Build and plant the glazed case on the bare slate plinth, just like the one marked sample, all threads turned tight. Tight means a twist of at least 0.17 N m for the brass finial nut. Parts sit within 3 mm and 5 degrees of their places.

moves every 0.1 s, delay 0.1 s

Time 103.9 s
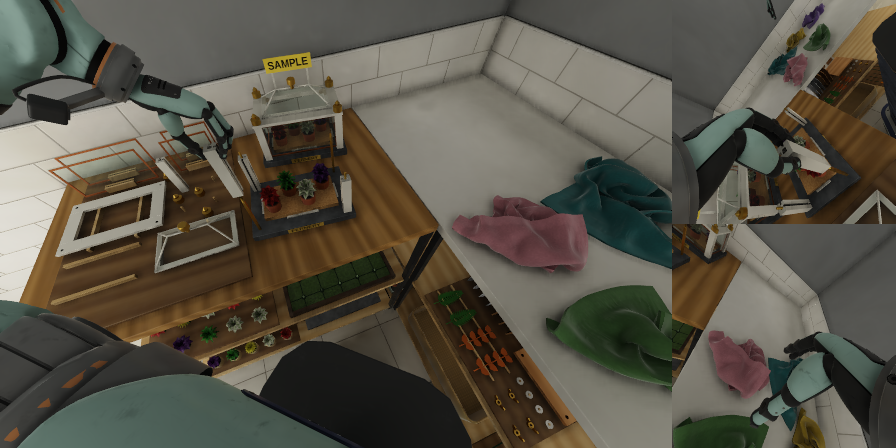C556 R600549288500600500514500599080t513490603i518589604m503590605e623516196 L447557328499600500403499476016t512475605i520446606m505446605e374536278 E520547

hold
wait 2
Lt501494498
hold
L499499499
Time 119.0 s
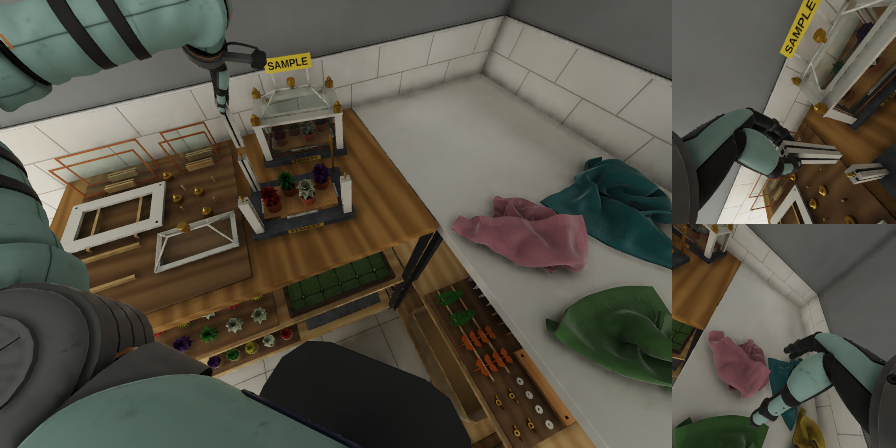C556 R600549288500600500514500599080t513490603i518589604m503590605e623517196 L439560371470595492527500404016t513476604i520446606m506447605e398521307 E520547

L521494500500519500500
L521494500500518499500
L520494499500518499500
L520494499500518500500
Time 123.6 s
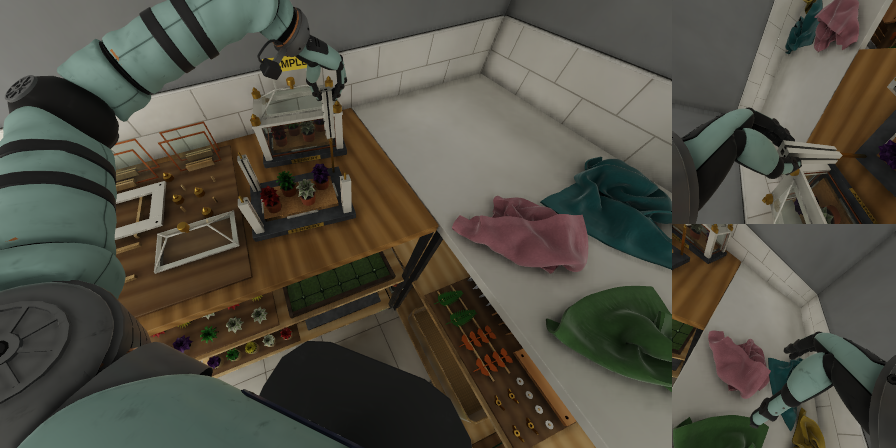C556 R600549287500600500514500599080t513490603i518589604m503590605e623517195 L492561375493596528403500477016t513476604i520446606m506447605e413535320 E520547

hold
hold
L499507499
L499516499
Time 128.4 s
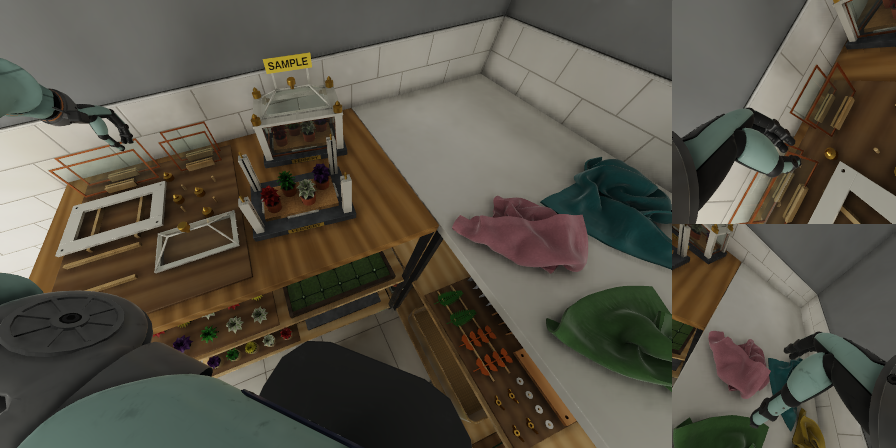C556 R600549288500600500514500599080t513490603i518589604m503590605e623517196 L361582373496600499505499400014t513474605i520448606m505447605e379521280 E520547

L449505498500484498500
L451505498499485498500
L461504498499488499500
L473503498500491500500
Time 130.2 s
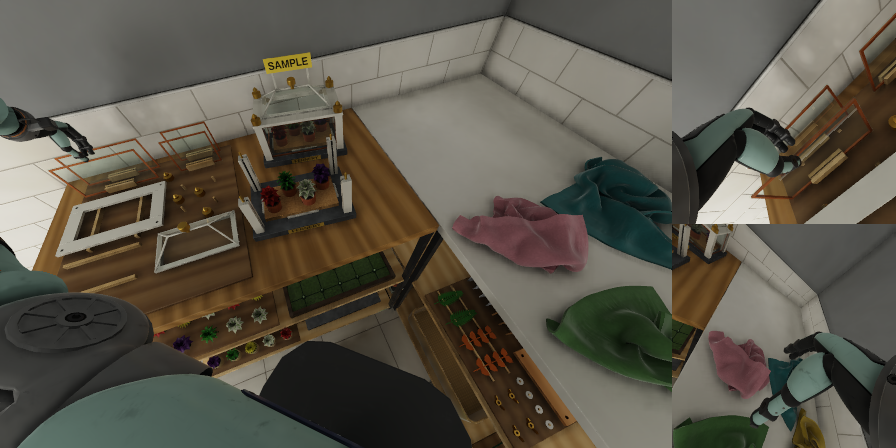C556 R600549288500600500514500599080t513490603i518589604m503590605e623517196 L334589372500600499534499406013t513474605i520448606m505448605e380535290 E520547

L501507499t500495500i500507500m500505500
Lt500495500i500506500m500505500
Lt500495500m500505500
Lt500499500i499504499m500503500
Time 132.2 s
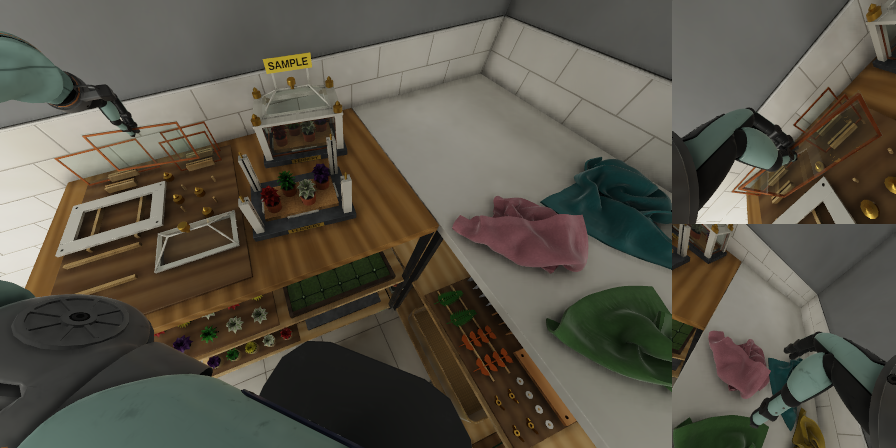C556 R600549288500600500514500599080t513490603i518589604m503590605e623517196 L381571371497600505531506405000t512466604i520458606m507456604e381512274 E520547

L552487497501501499500
L552487498501501500500
L552487498502502500500
L551487498t506470483i495516492m497514492
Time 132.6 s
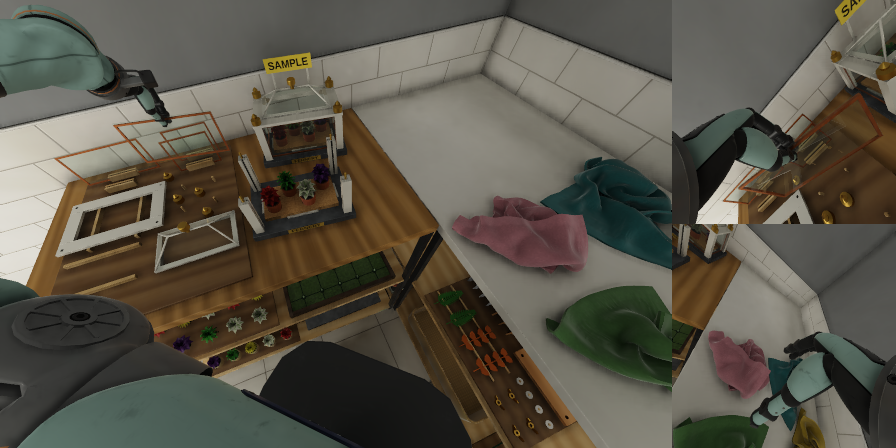C556 R600549288500600500514500599080t513490603i518589604m503590605e623517196 L405566370497600507529508405000t512466604i520458606m507456604e381514277 E520547

L551486497501501500500
L551487497502501500500e507535536
L551488498502501500500e515529539
L552487498501502501500
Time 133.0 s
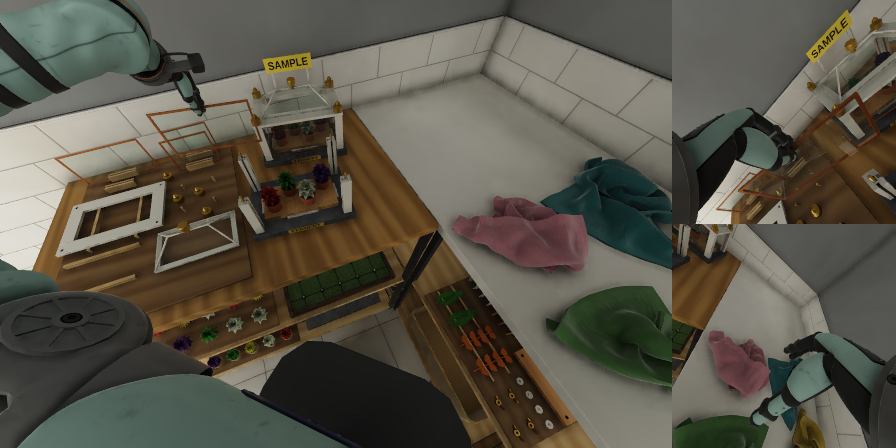C556 R600549288500600500514500599080t513490603i518589604m503590605e623517196 L428561369497599510528511405000t513466604i520457606m506456605e382527290 E520547

L552486497501502501500
L551487497502501500500
L549489497502501500500
L546491497501501501500
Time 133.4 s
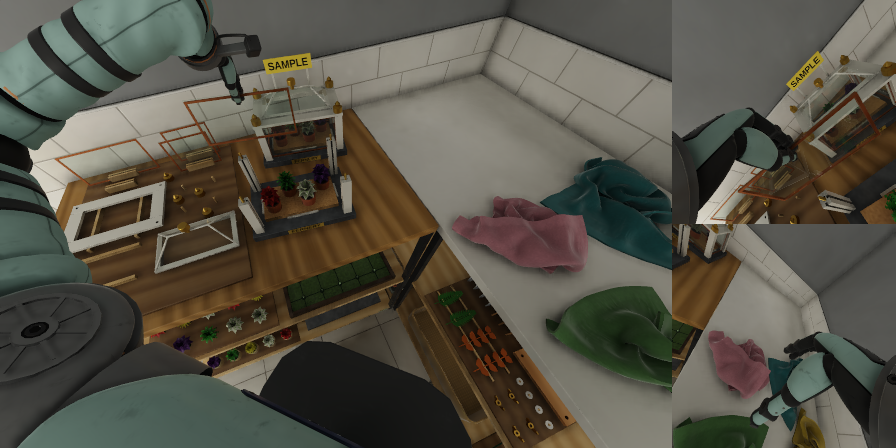C556 R600550288500600500514500599080t513490603i518589604m503590605e623517196 L451556369497599513526513404000t513466604i520457606m506456605e394535307 E520547

L535499498501501501500
L517510498501501500500
L503512498
hold
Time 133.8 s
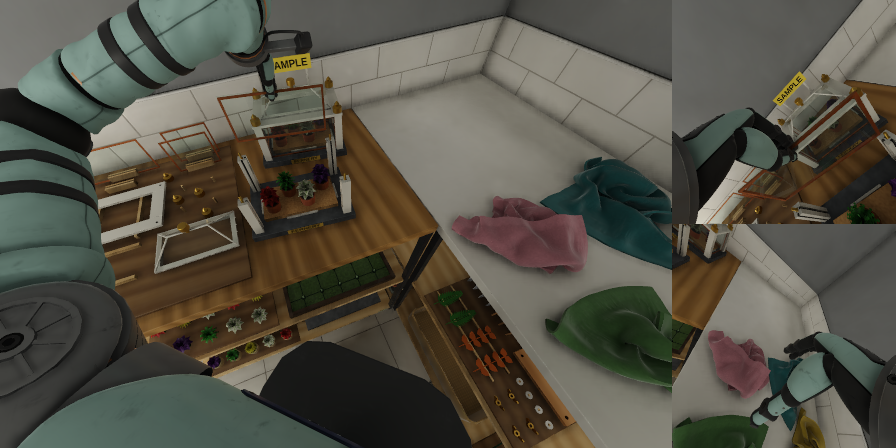C556 R600550288500600500514500599080t513490603i518589604m503590605e623517195 L465556368495599514524515404000t513466604i520457606m506456605e404537316 E520547

hold
hold
hold
hold
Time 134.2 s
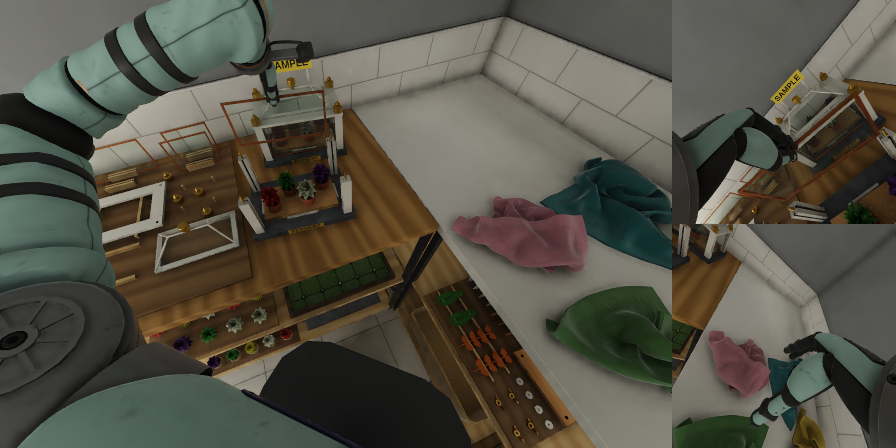C556 R600549288500600500514500599080t513490603i518589604m503590605e623517196 L466558368496599514524515404000t513466604i520457606m506456605e404537316 E520547

hold
L498499499
hold
hold
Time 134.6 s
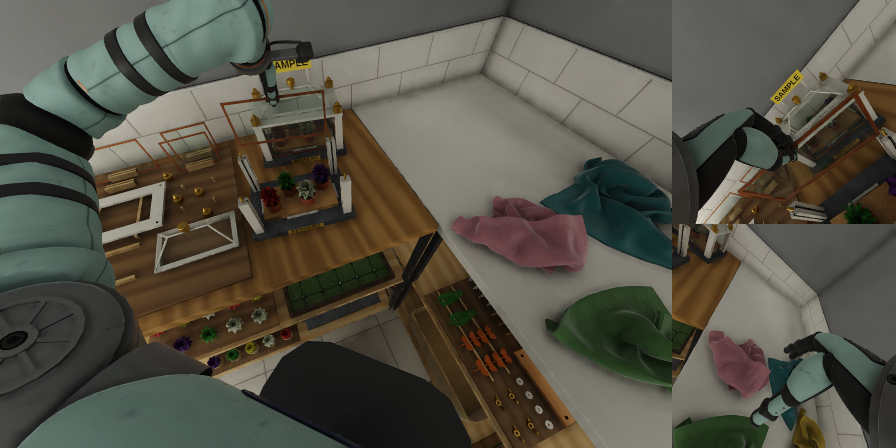C556 R600550288500600500514500599080t513490603i518589604m503590605e623517196 L465558368496599514524515404000t513466604i520457606m506456605e404537316 E520547

hold
L499499499499498499500
L499500500498496498500
L499502500498496498500
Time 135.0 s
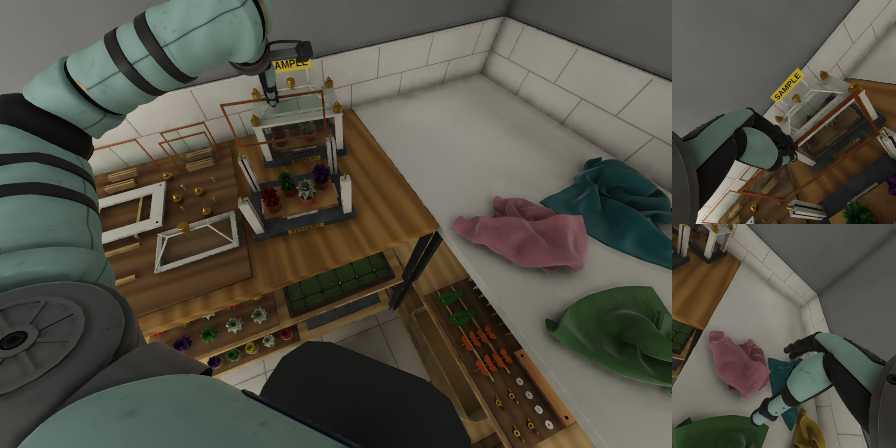C556 R600550288500600500514500599080t513490603i518589604m503590605e623517196 L465558368497599513527513405000t513466604i520457606m506456605e404537316 E520547

L499504499498496498500
L499506499
L500507499
L500504499
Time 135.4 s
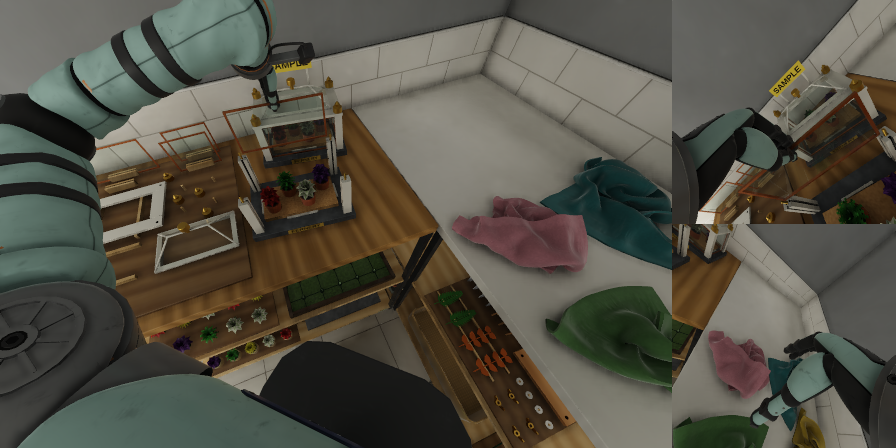C556 R600550288500600500514500599080t513490603i518589604m503590605e623517196 L465561369498599511531511406000t513466604i520457606m506456605e404538316 E520547

hold
hold
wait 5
L499500499
L499502499
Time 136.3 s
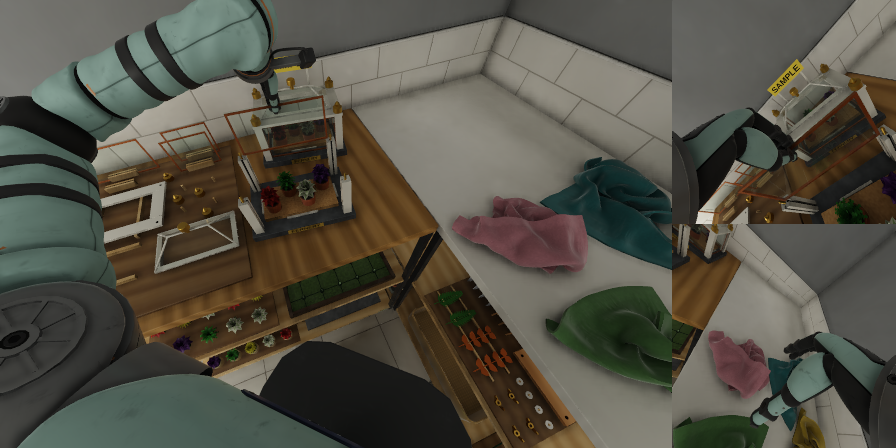C556 R600550288500600500514500599080t513490603i518589604m503590605e623517196 L465562369498599511531511405000t513466604i520457606m506456605e404538316 E520547

L499503499
L500502499
L500500499
hold
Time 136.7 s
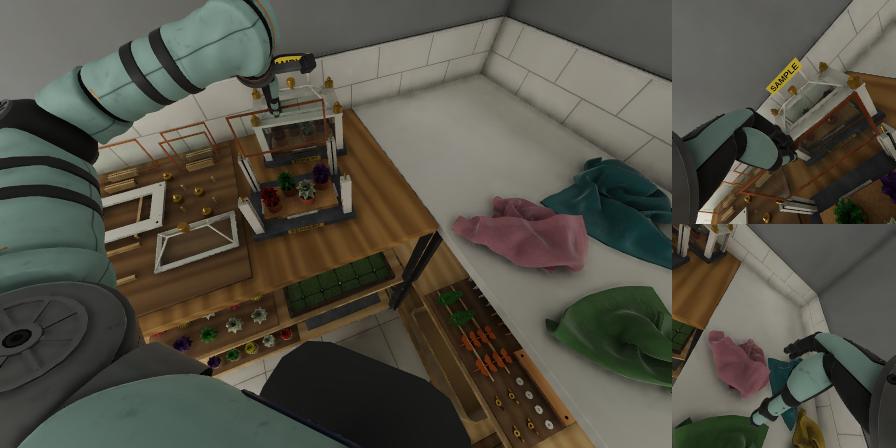C556 R600549288500600500514500599080t513490603i518589604m503590605e623517196 L465564369498599511531511405000t513466604i520457606m506456605e404539316 E520547

hold
L499505499
L499513499
L500520499
L500526499
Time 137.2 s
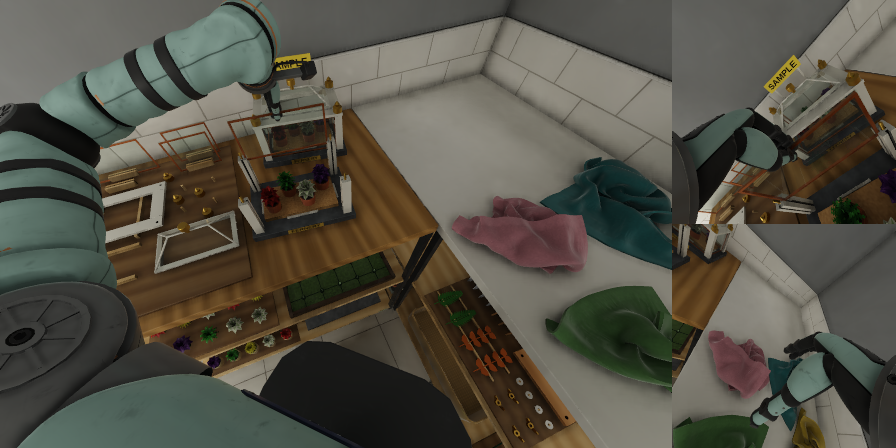C556 R600550288500600500514500599080t513490603i518589604m503590605e623517196 L465567369498599511531511405000t513466604i520457606m506456605e404541316 E520547

L499532499
L499535499i496516493e499523499
L500531499
L500525499t505477489i497512495m499511494
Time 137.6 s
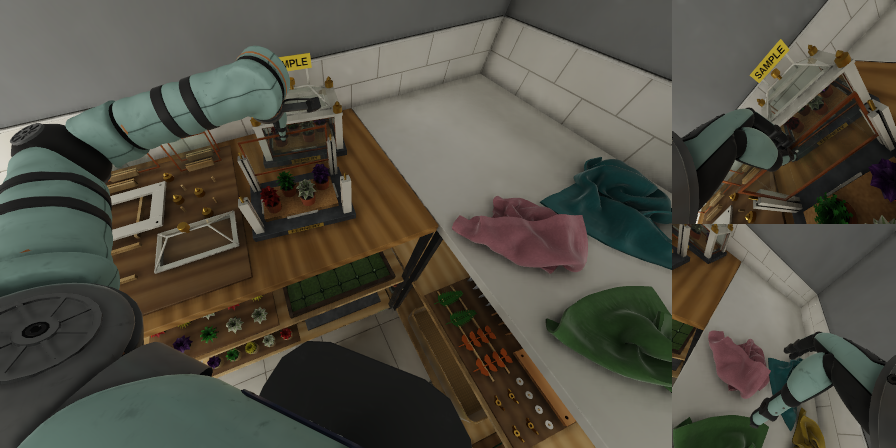C556 R600549288500600500514500599080t513490603i518589604m503590605e623517196 L465581369498599511531511405000t513466604i520457606m506456605e403548315 E520547

L499517499t502492497i500504498m499504498
L499510498t500501500i501500500m499500500
L500504498i500499500m499499500
L500500499t500501500i500498500m500498500
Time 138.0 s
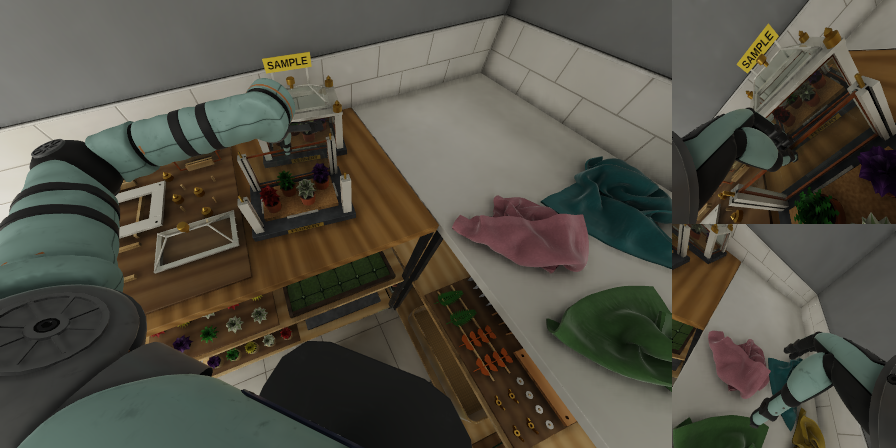C556 R600549287500600500514500599080t513490603i518589604m503590605e623517195 L465590369498599511531511405000t513467604i520456606m506455605e402553314 E520547

Lt500502500i500498500m500497500
Lt500505500i499493500m500494500
Lt500507500i499491499m500493500
Lt500504500i500493499m500496500
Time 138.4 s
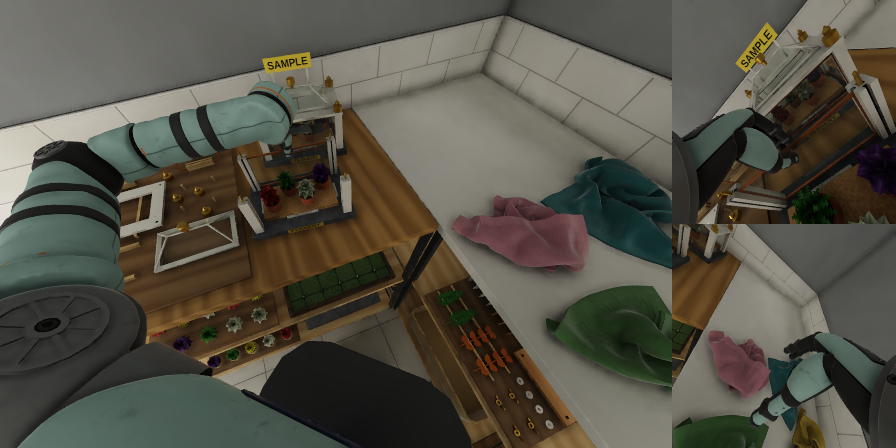C556 R600549287500600500514500599080t513490603i518589604m503590605e623517196 L465591369498599511531511405005t512470604i520453606m506452605e403553314 E520547

Li500497499
L499493499
L499483499
L493474501
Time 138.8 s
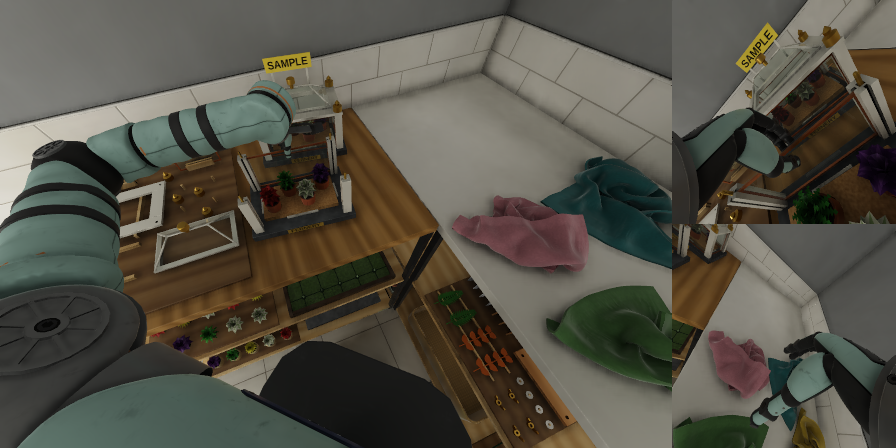C556 R600549287500600500514500599080t513490603i518589604m503590605e623517195 L465590369498599511531511405014t512474604i520447605m506448605e402553314 E520547

L482467505499500500500
L469472508498500500500
L456487511498499499500
L449499514498499499500
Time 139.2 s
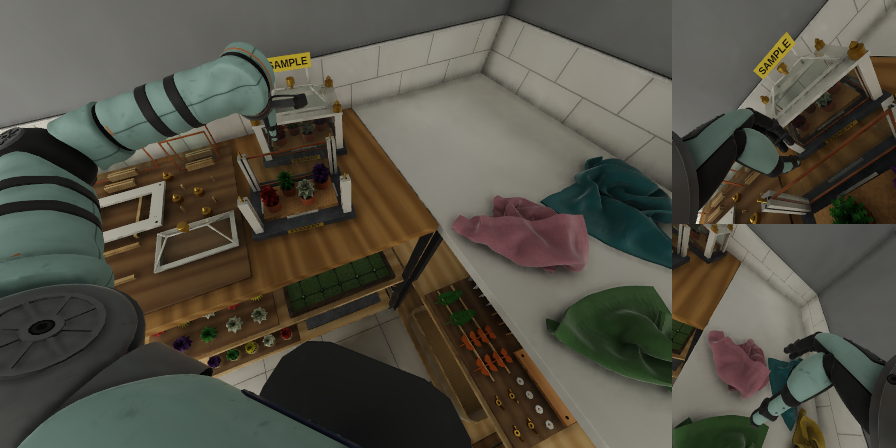C556 R600549287500600500514500599080t513490603i518589604m503590605e623517195 L457578371498600509531509405014t513474604i520447605m506448605e398546311 E520547

L448504515498500500500
L449505514498500500500
L449504514498499500500
L449504513498499500500
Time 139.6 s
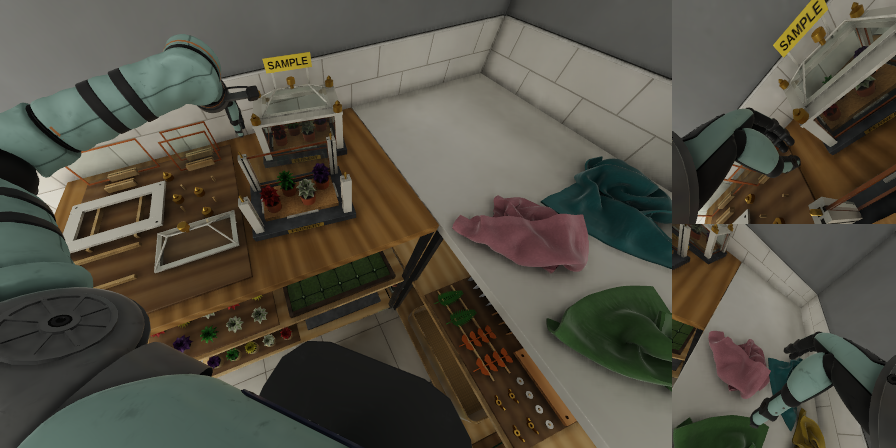C556 R600549287500600500514500599080t513490603i518589604m503590605e623517196 L435580378499600505532505405014t513474604i520447605m506448605e388541301 E520547

L449505513498499500500
L449505514498499500500
L449505514498499499500
L451505513498499499500
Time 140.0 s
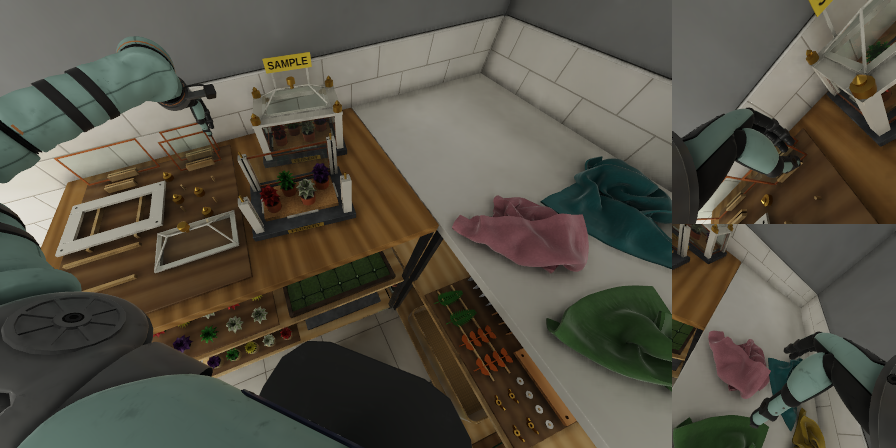C556 R600549288500600500514500599080t513490603i518589604m503590605e623517196 L412582384500600501533501406014t513474604i520447605m506448605e383538296 E520547

L454504512498499500500
L461503510
L473503507
L485501503499500501500
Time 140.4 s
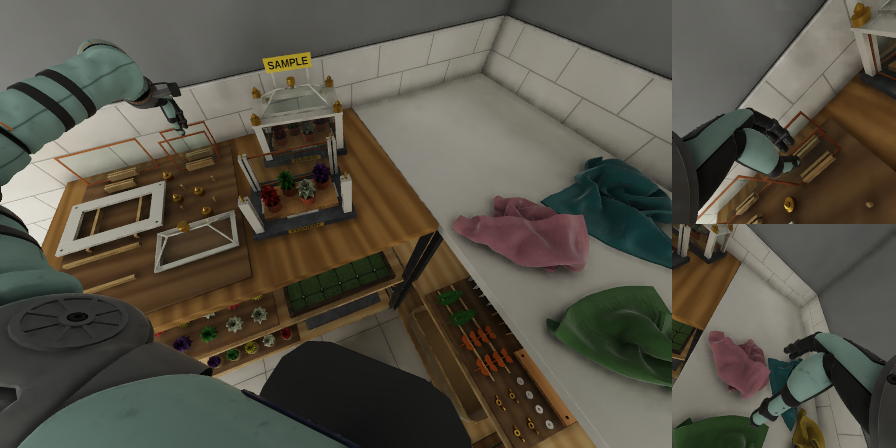C556 R600549288500600500514500599080t513490603i518589604m503590605e623517196 L392585390501600498534498406014t513474604i520447605m506448605e383540296 E520547

L494499500
hold
L501498499501499500500
hold
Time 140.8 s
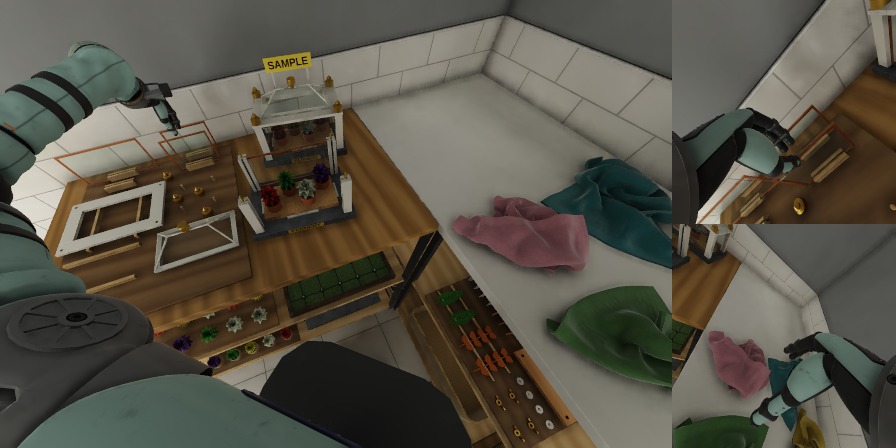C556 R600549288500600500514500599080t513490603i518589604m503590605e623517196 L387586391501600497534497406014t513474604i520447605m506448605e384542297 E520547

L501498498500500500500
L501503499
L501510500502500501500
L501514499t500495500i500503500m500504500
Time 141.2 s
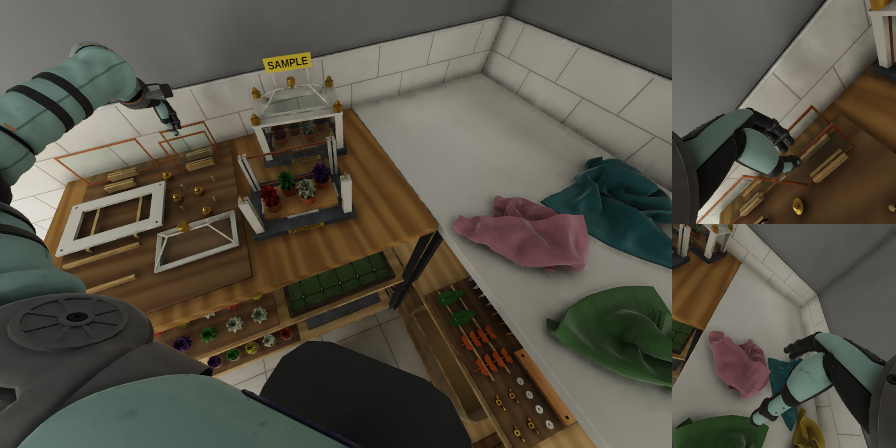C556 R600549288500600500514500599080t513490603i518589604m503590605e623517196 L388586391501600498534497406014t513474604i520447605m506448605e384542297 E520547

L500514499
L500510499501499500500i500503500m500505500
L500504498t500496500i500504500m500505500
Lt500496500m500505500
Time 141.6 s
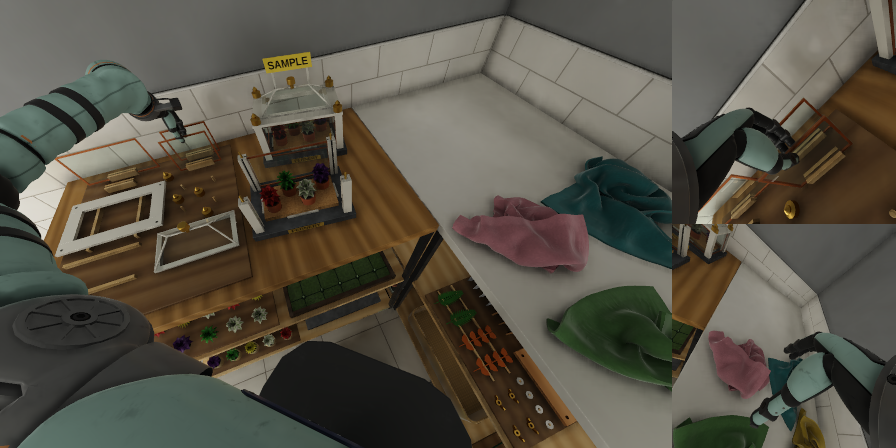C556 R600549288500600500514500599080t513490603i518589604m503590605e623517196 L388593392500600500535500406006t513470604i520450605m506451605e384544296 E520547

L501498499t500496500i500504500m500505500
Lt500501500i500504500m499500500
L500493499i500504501
L500483499i500504500m500499499
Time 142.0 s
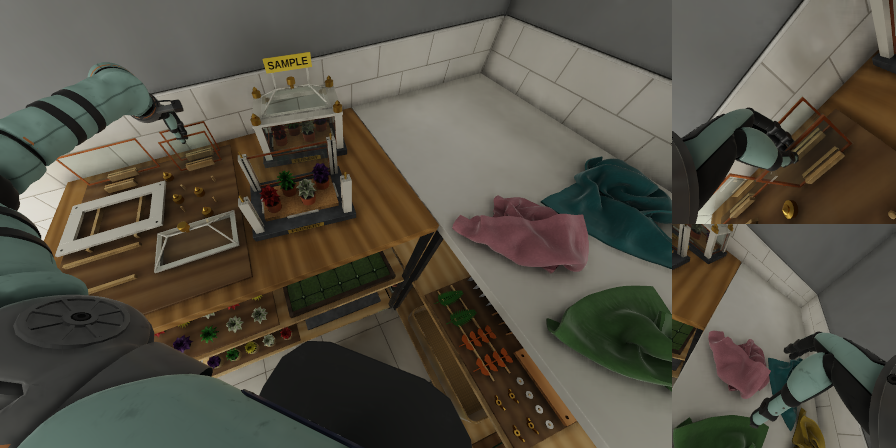C556 R600549288500600500514500599080t513490603i518589604m503590605e623517196 L388593392500600500535500406001t512468605i520454605m506455606e384544296 E520547

L506472497501503500500t501487496i499504498m500507497
L516464493501507500500t503475489i498509494m499512494
L527465490501512500500t504469483i497511493m498516492
L536470487501516500500t504474485m499512493
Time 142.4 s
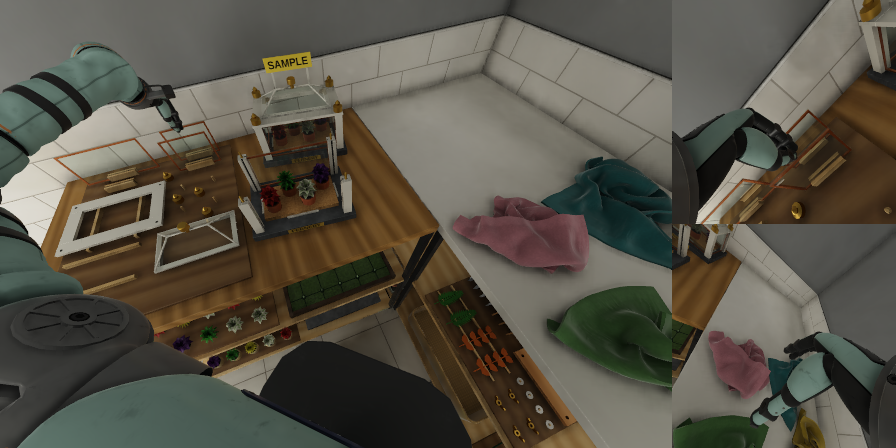C556 R600549287500600500514500599080t513490603i518589604m503590605e623517195 L391583391500600501530501405000t513463603i520458604m505458604e383539295 E520547

L541473486501518499500t504479487
L542474486501519499500
L543475486501519499500t503482489m500504498
L543475486502519499500
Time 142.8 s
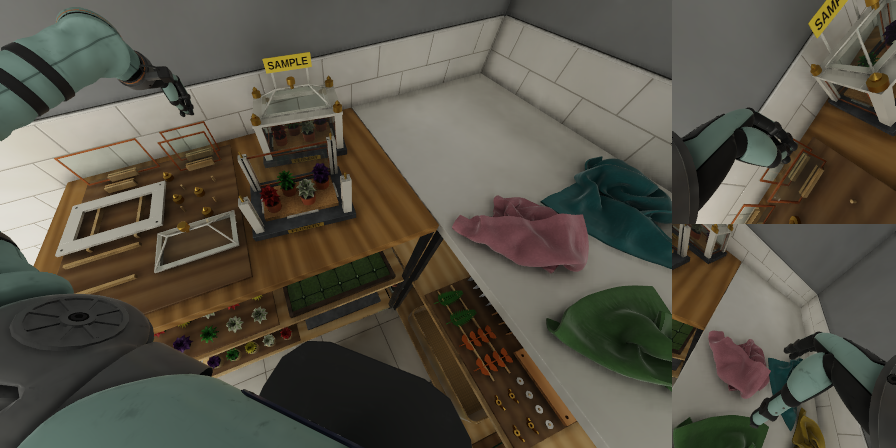C556 R600549288500600500514500599080t513490603i518589604m503590605e623517196 L408571385500600503504503400000t513456600i520457604m504466600e382533292 E520547

L542477485501520499500t502488493i497508496m500501500
L542478485501520499500t502496498i498504498m500497502
L543480486501519499500t500504501i500500501m500494504
L543482486501519498500t499509503i501498502m500492506
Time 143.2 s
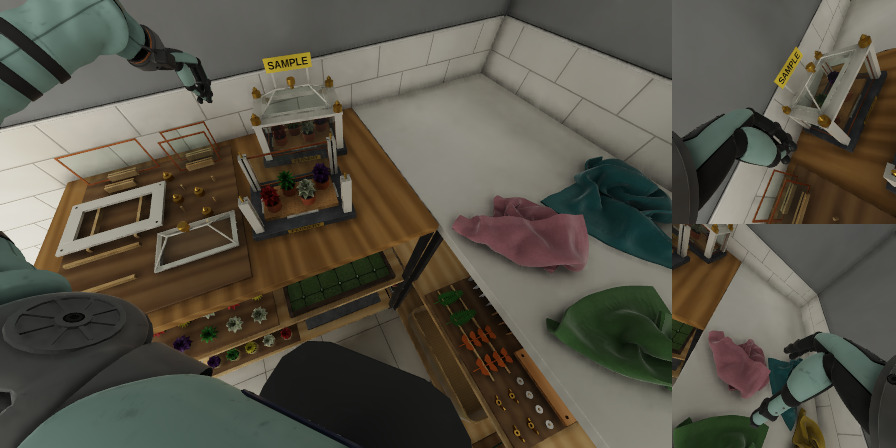C556 R600549288500600500514500599080t513490603i518589604m503590605e623517196 L427561379501600505475505403000t513454600i519457604m504466599e382532292 E520547

L543485486501519498500i501499501m500492505
L542487486501519499500t498507502
L542489486501519499500m500493504
L541491486501519498500
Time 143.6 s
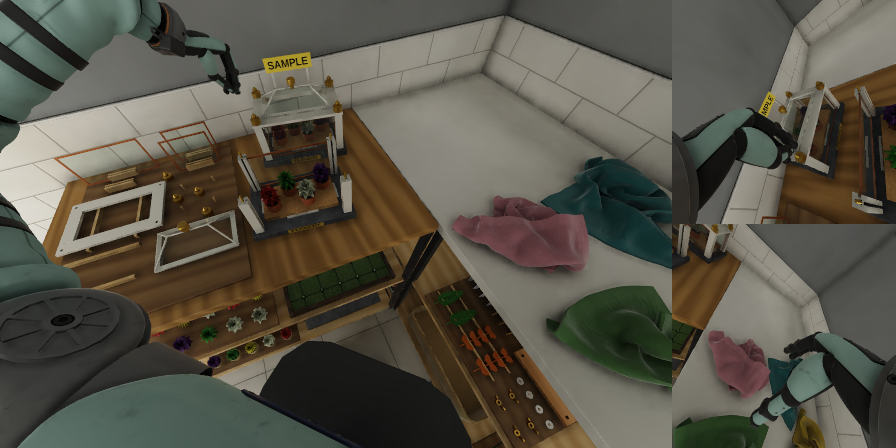C556 R600549288500600500514500599080t513490603i518589604m503590605e623517196 L446555374504600506448507415000t514457601i521454606m504465601e386535298 E520547

L541493486501519498500
L542495486501519498500i500500501
L542497486501519498500t497506501
L541498486501519498500
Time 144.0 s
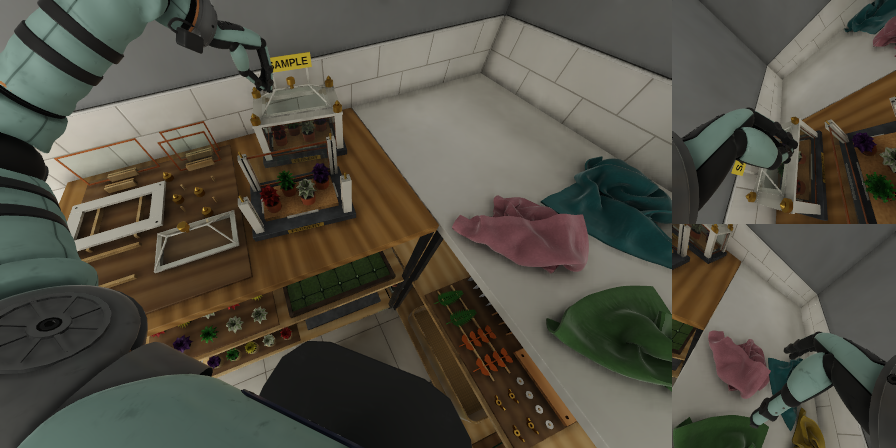C556 R600549288500600500514500599080t513490603i518589604m503590605e623517196 L465552368508600506426510433000t514458600i521454606m504465601e393540307 E520547

L541498486501518498500i500501499
L541498486501518498500
L540500487501518498500
L538502487501518498500t498504502
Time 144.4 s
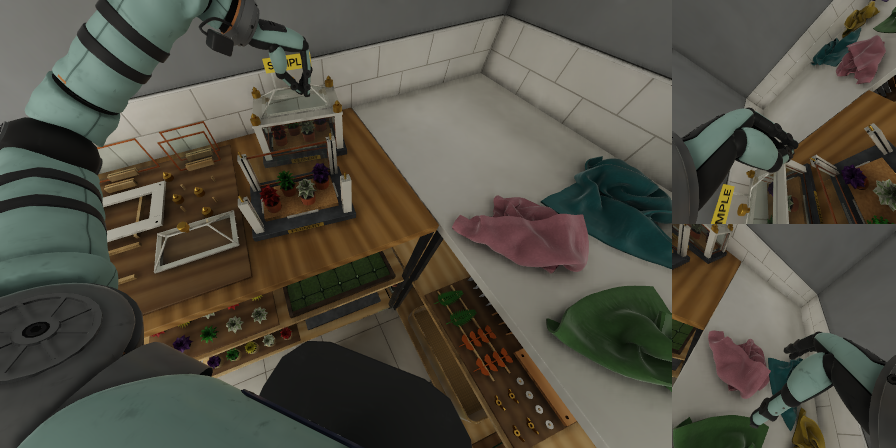C556 R600549287500600500514500599080t513490603i518589604m503590605e623517195 L483552362511599505410513457000t514460600i521454606m504463602e403544315 E520547

L528507490501513498500i499501500
L514513495501506499500
L504513497500502499500t497508503i500504500m500496503
L499506498
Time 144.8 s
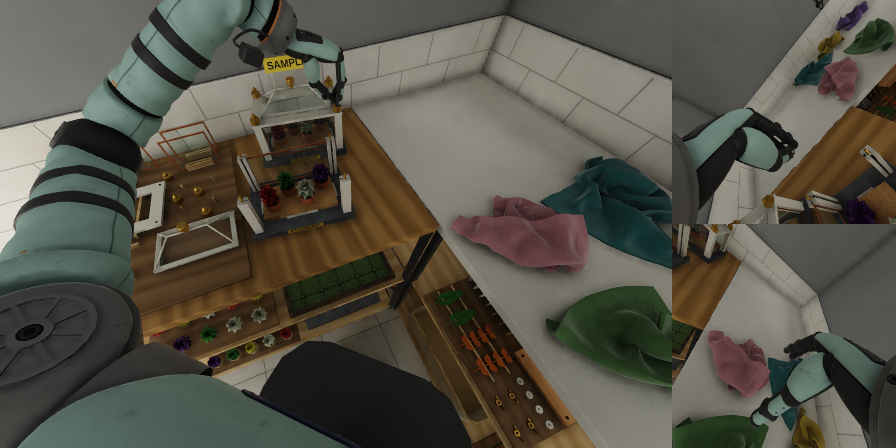C556 R600549287500600500514500599080t513490603i518589604m503590605e623517195 L496556358514599504404514476000t514460601i521454606m504462603e411549320 E520547

L498500499500500500500t497507502i500503499
hold
Li499501500
L496500500500498500500t499508501i500490501m501490501
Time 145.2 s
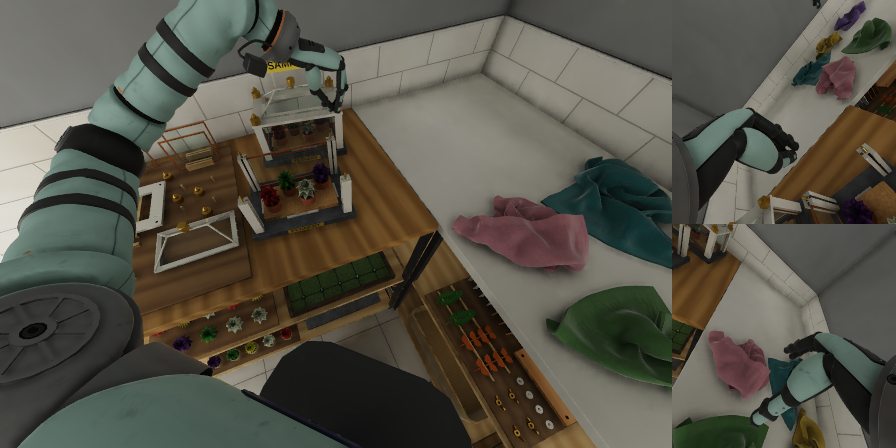C556 R600549287500600500514500599080t513490603i518589604m503590605e623517195 L496558358514599504404515476000t512466603i521458605m504459605e411550320 E520547

L488501503500495500500t499508500i501489501m500489501
L477504506500491501500i500492500m501491500
L468506508499486501500t500503500i499496499
L462508510499483501500t501501501
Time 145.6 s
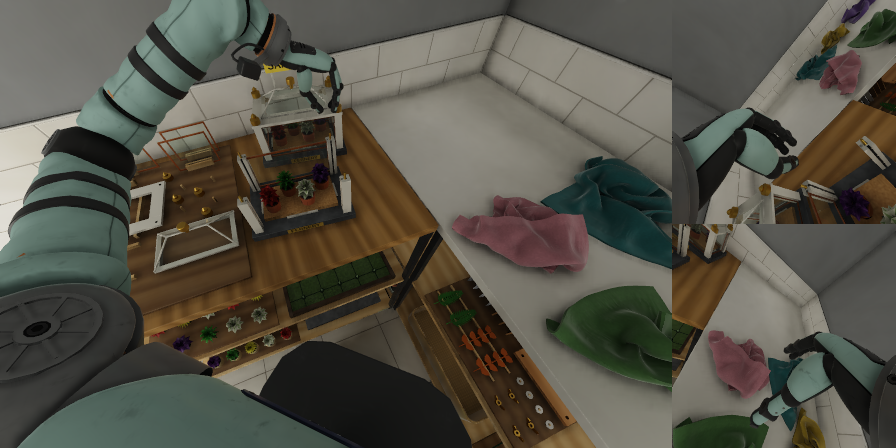C556 R600549287500600500514500599080t513490603i518589604m503590605e623517195 L491559359513599505406514469012t511474603i522449606m505449606e406550317 E520547

L459509511499483502500
L458509512498482502500
L458509512498481501500
L458509511499482501500t501499500m500499499
